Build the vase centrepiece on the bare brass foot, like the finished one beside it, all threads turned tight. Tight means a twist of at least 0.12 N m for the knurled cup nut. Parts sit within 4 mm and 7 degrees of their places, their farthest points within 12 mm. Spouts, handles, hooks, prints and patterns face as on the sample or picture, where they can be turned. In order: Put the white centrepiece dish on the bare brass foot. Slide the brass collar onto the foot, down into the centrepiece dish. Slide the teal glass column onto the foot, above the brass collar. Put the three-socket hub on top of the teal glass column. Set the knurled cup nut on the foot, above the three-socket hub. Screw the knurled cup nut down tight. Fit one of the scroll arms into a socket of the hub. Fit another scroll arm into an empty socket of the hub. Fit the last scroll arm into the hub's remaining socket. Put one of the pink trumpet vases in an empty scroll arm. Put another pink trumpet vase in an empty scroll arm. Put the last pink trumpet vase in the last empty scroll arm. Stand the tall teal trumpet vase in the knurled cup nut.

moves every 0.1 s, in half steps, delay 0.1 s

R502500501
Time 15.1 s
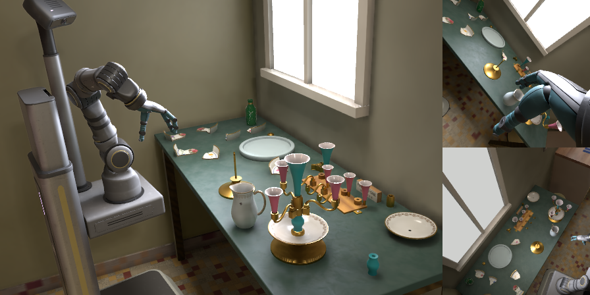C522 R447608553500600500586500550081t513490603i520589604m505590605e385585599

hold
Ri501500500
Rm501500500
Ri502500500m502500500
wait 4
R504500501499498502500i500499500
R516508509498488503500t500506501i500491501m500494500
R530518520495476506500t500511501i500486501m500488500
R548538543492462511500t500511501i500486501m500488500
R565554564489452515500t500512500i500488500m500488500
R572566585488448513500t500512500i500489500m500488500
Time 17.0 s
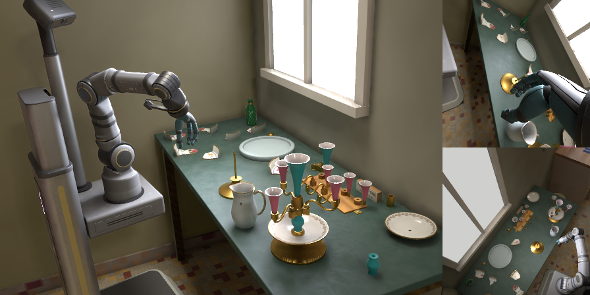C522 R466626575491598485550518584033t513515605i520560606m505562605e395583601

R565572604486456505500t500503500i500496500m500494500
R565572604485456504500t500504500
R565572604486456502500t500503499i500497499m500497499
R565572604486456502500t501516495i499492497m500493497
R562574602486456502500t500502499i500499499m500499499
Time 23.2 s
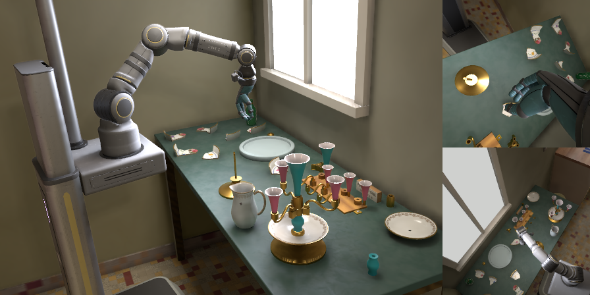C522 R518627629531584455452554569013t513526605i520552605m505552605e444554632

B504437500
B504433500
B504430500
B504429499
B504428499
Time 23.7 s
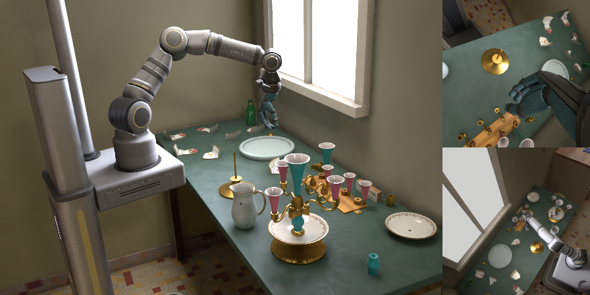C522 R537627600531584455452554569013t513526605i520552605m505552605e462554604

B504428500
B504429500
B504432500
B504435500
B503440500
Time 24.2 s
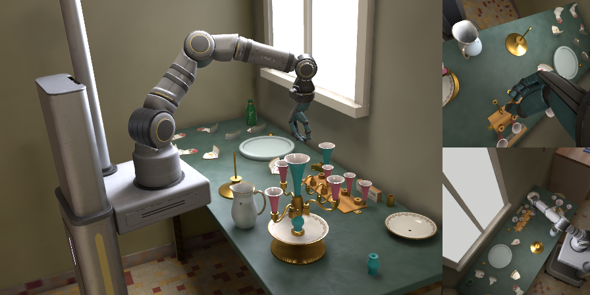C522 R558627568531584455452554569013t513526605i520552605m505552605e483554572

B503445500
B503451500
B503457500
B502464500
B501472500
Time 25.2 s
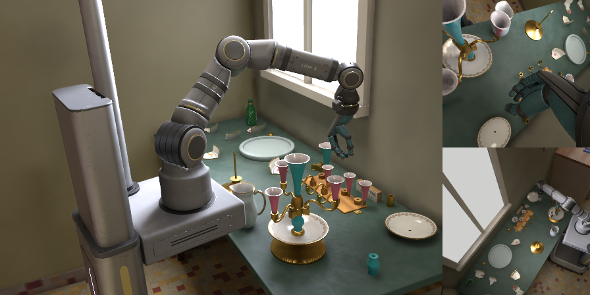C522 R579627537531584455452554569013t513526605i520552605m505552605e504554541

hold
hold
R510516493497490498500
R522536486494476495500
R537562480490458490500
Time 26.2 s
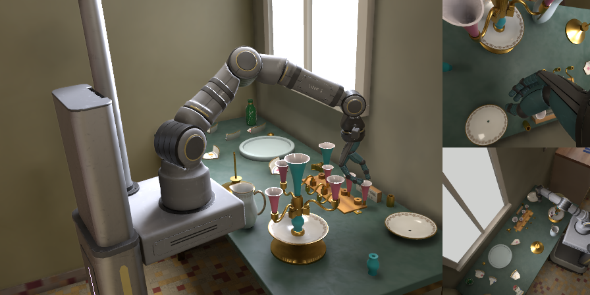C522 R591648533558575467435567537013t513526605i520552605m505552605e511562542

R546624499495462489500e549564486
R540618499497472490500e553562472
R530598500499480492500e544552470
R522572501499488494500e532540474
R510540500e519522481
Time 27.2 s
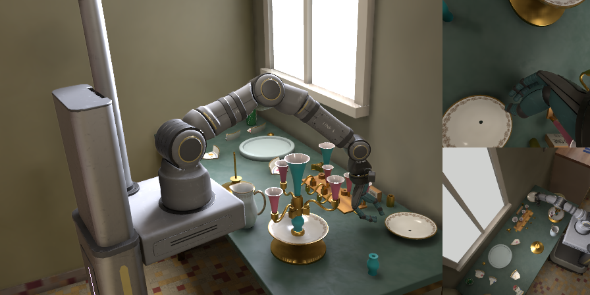C522 R601676533571568481434573518014t513526605i520552605m505552605e524579537

R522520494e517526483
R530530490e524540478
R533530489
R526526492
R521518495
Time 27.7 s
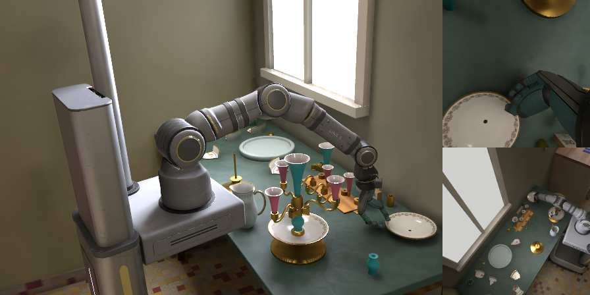C522 R606681532570568481434573518014t513526605i520552605m505552605e527585534

hold
R506504499
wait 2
Rm500502501
Rt500503500i500498500m500499501
Rt500505500i500495500m500496501
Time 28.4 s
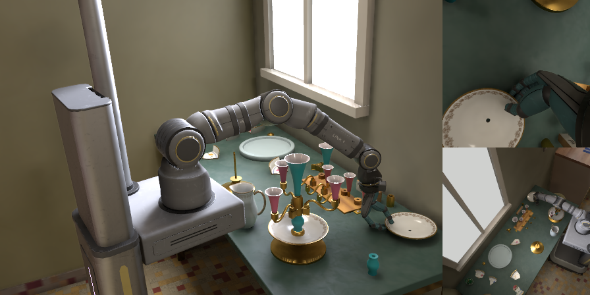C522 R608683532570568481434573518013t513526605i520552605m505551605e528589533

Rt500505500m500496500
Rt500505500i500495500m500495500
Rt500505500i500495500m500494500
Rt500505500i500495500
Rt500502499i500498500m500499499
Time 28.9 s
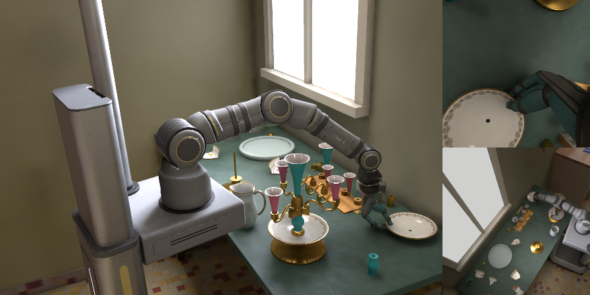C522 R608683532571568481434573518001t513532605i520546606m505545606e528589533

Rt502517493i498494497m499492495
Rt504531483i496487493m498486490
Rt506538474i495482489m498480486
R500498500500500497500t506536476
R500490500498500493500t507536476i499481489
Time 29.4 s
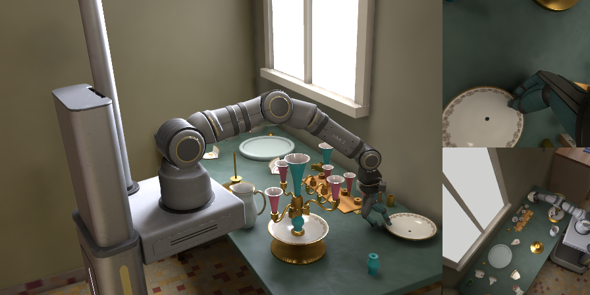C522 R608683532571568481434573518000t512535604i518544605m506545605e528589533

R498482499495500486500t505530482i497484492m498483489
R498474499494500481500t503526486i497487494m498485491
R496472499494500478500t503527485
R497470500495500476500t503529483i496486493m498485491e481458513
R497470500495500476500t504534479i494487493m497483489
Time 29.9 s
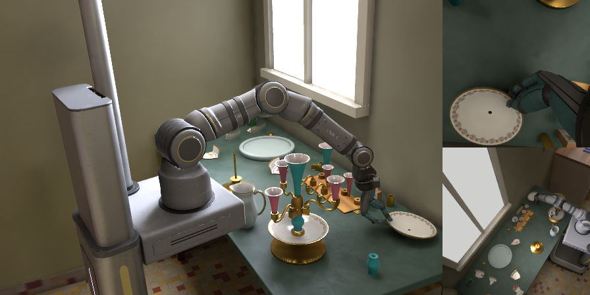C522 R608679531578559479443581515000t514533604i523542604m506544605e526583536

R499472502494500478500t505538475i493487493m497481488
R499474502494500481500i494486492
R497484500495500486500i496484492
R498490499
hold
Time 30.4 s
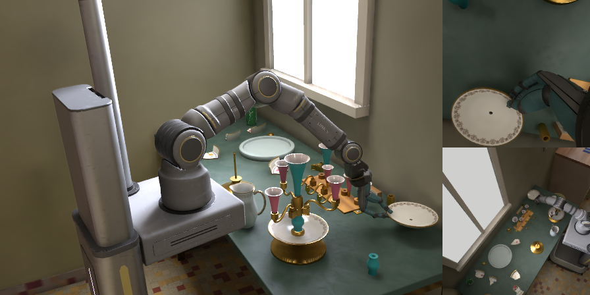C522 R608673532585547477455588512000t513534604i520543604m505544605e522577540

hold
hold
R497482498501508498500
R492460494501516498500
R482432487501530498500
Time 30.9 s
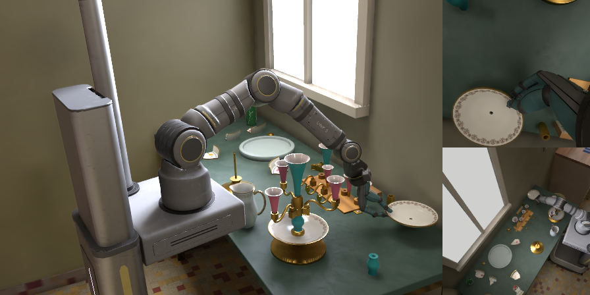C522 R608672531585546475456589513000t513534604i520543605m505544605e521577540

R469412478500540500500
R459400468498548499500
R451396462498552499500
R448398460498552499500e445454524
R451406459498550499500e450460518
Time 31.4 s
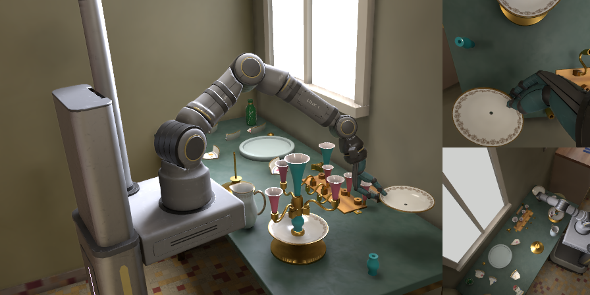C522 R600653525574546450462589526000t513534604i520543605m505544605e512567545

R459424465498540499500e462470512
R470444473498530499500e474478506
R482468484e485488504
R490486493500508500500e493496502
hold
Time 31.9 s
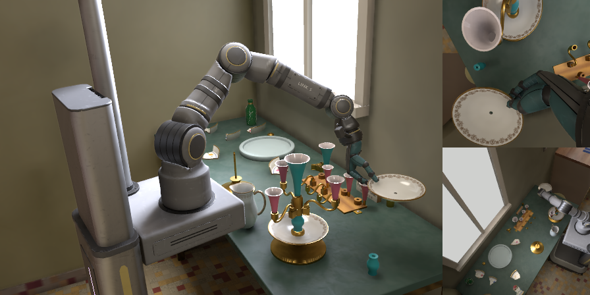C522 R592639518560545434470589534000t513534604i520543605m505544605e504560547

R500498500
hold
hold
B501504500
B502510500
B503518500
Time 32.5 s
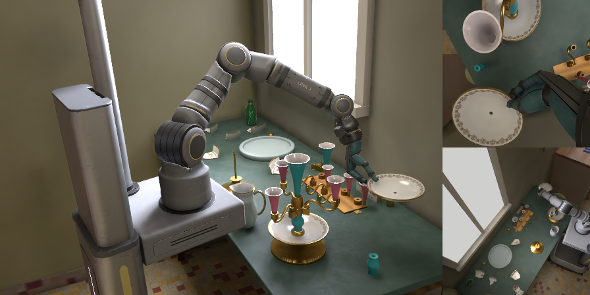C522 R592639518560545434470589534000t513534604i520543605m505544605e504560547

B504526500
B505533500
B506539500
B507545500
B508551500
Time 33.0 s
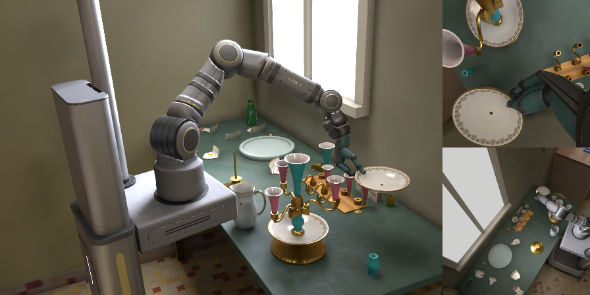C522 R586639532560545434470589534000t513534604i520543605m505544605e499560561

B509557500
B510561500
B511565500
B511568500
B511570500
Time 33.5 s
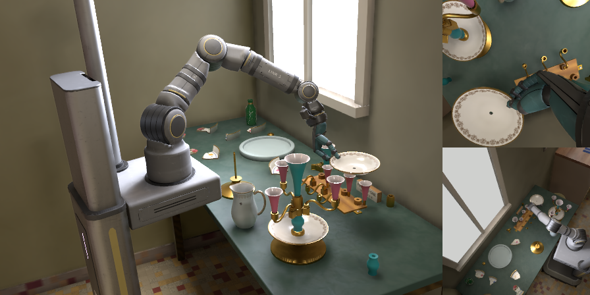C522 R577639558560545434470589534000t513534604i520543605m505544605e488560590

B511571500
B512572500
B512573500
B512572500
B511570500
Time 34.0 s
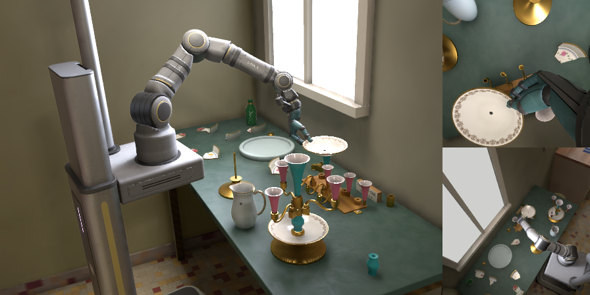C522 R562639597560545434470589534000t513534604i520543605m505544605e474560626

B511567500
B510564500
B510560500
B509556500
B508551500
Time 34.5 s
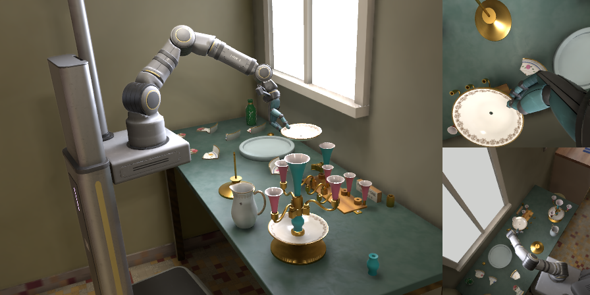C522 R549639631560545434470589534000t513534604i520543605m505544605e461560659

B507545500
B506538500
B505531500
Rt505538474i496485492 B504524500
B503517500
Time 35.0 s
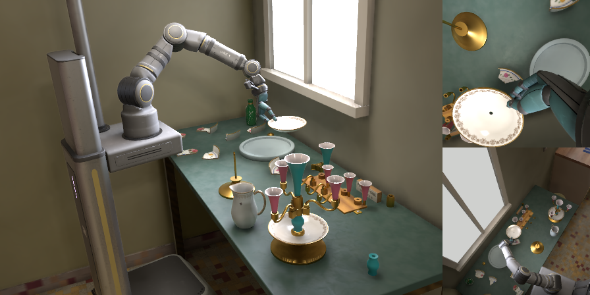C522 R541639651560545434470589534000t513534604i520543605m505544605e453560681

B502510500
hold
hold
hold
hold
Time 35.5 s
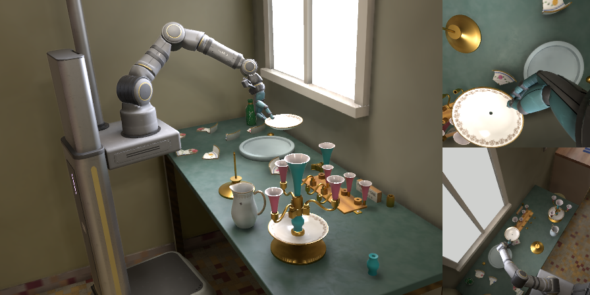C522 R539639657560545434470589534000t513534604i519543605m505544605e451560685

hold
R488498489500510500500
R474496474498522499500
R453492453498538499500
R437490437498550499500
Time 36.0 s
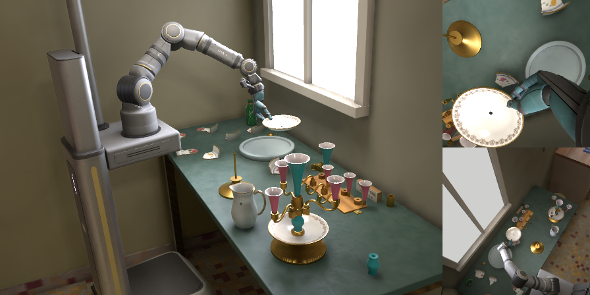C522 R536639654555545429473589536000t513534604i519543605m505544605e451560686

R425490423498560499500
R420494417498566499500e491498506
R418496413498568499500e496502505
R418502413497570500500e506508502
R424510420497570500500e517514500
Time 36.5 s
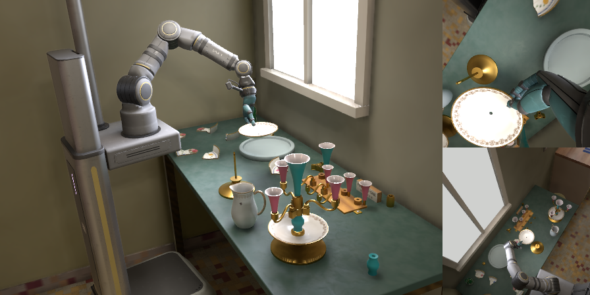C522 R520637638522544413490590543000t513534604i519543605m505544605e448558686

R435518430497566500500e528522498
R456524451497554500500e531526498
R474526468499540502500e530528497
R489520485500524500500
hold
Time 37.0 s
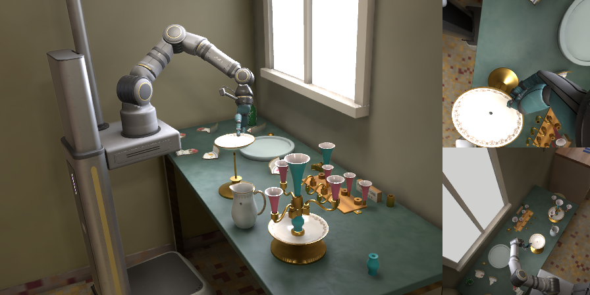C522 R506641625482543412509590542000t513534604i519543605m505544605e453562686

hold
hold
R504508498502504504500
R508516496504508505500
R508518496
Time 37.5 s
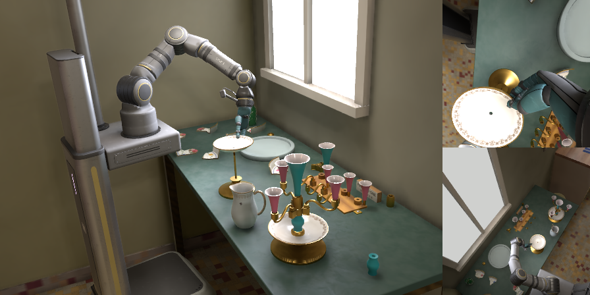C522 R506643624476544413511590542000t513534604i519543605m505544605e455564685

R506516499
R503514500
R500512500
R500508500
hold
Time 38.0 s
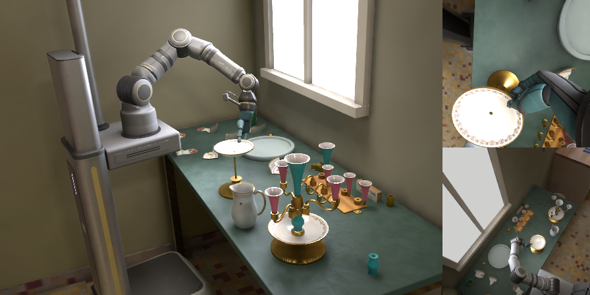C522 R507647623474545414511590543000t513534604i519543605m505544605e458566684

hold
hold
R501518498
R501536498
R501556498502502501500
R500564500
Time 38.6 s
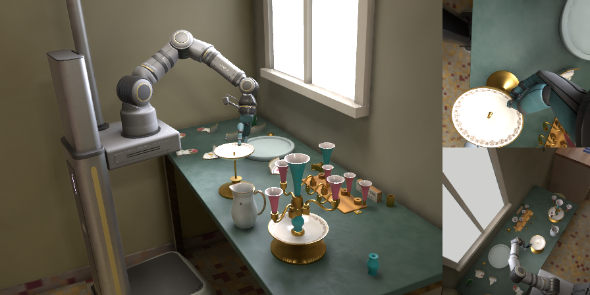C522 R507651623474544414511590543000t513534604i519543605m505544605e459568684

R500568500
R500568500e520540503
R500566500e520542503
R500560500e516536502
R500546500e514528498
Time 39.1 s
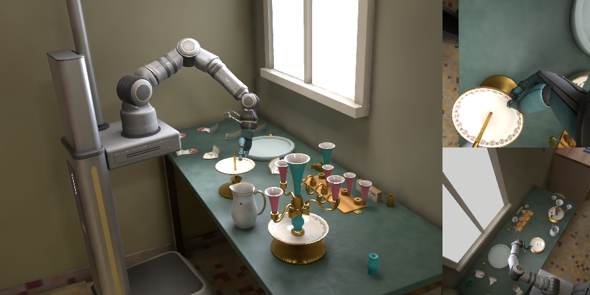C522 R507666623472545415511589544000t513534604i519543605m505544605e464576684

R500530500e510518497
R500516500e506512499
hold
hold
hold
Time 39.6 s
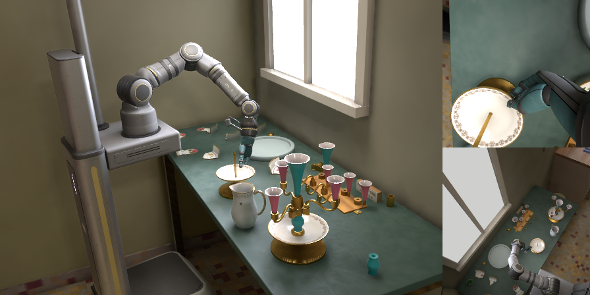C522 R507671623473545415511589544000t513534604i519543605m505544605e466580684

Rt503530483i497488494m499486492
Rt500511496i499496499m500495498
Rt500499500i501500500m500501500
Rt501499500i503500500
Rt501499500i501502500m500502500
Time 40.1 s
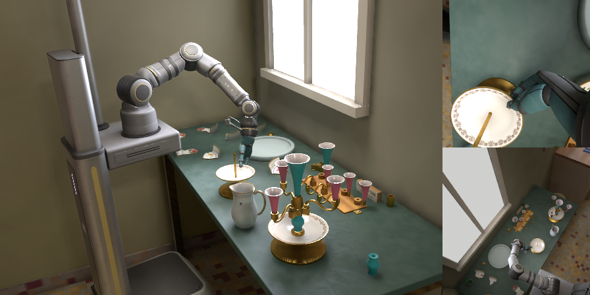C522 R507671623473545415511589544000t512532605i519544605m505545605e466580684

Rt500499500i500503500m500502500
Rt500495500i500506500m500506500
Rt500492499i501508500m500508500
Rt500494500
Rt500497500
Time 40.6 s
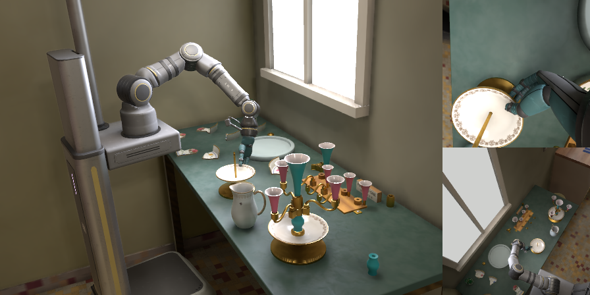C522 R507671623473545415511589544010t513527604i519550605m505550605e466580684

R500498503
R505490516
R510482530503502500500
R515474543504506501500
R520472551510512500500
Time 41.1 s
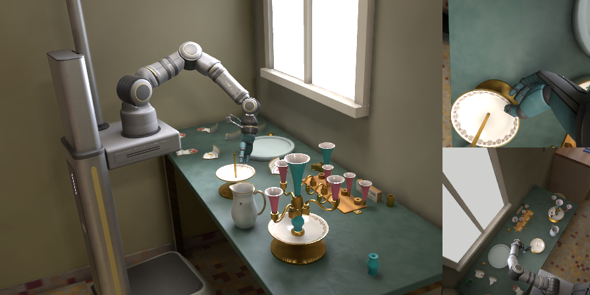C522 R507670626473545415512589544017t513524604i520554605m505554605e465579684

R528470570520526500500
R537470589530540500500
R545470605537550497500
R548472614538552495500e517500473
R548474621539550494500e515504479
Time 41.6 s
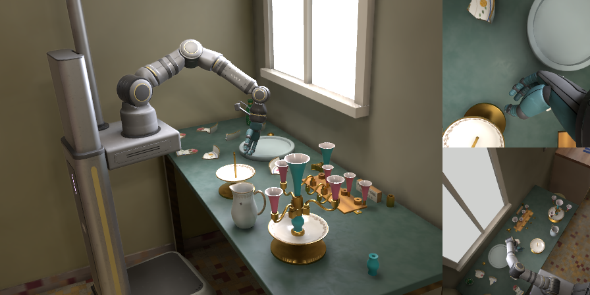C522 R513664642457558431522581554017t513524604i520554605m505554605e466577681

R547478623537548493500
R547482623534548490500
R547484623533546489500
R547488626532546486500
R547490626532546484500
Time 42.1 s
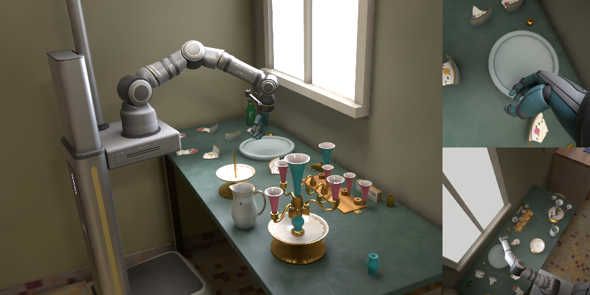C522 R524660673442576471550562560017t513524604i520554605m505554605e469577678

R547496626531546481500
R544500626530546480500
R543504625528548478500e486502527
R543510625528548476500e481506533
R543518625526550474500
